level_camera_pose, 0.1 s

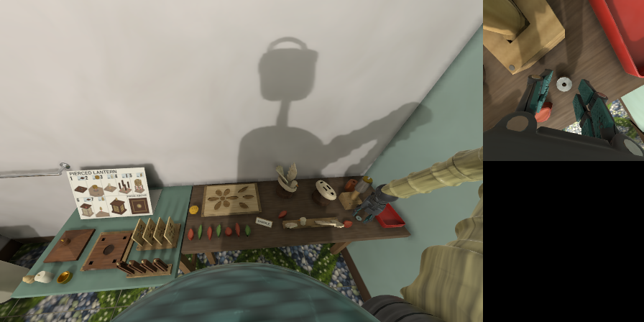R 689 870 458, 0 100 3, 65 2 -76, 50. Camera 917, 0 69 73, 100 0 0
R672718364500600503565502424050

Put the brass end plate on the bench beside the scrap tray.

R672706366503599513567508427050
